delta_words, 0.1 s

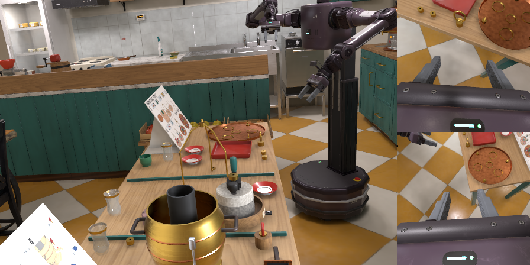R 404 200 2296, -16 70 -69, -98 0 22, 48. L 478 452 1830, -69 71 -15, -20 0 98, 82. Base. Camera 651, -3 30 95, 100 10 0

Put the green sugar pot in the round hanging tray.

R near 1 tipaway 0 L down 1 near 1 tipaway 0 B503513492
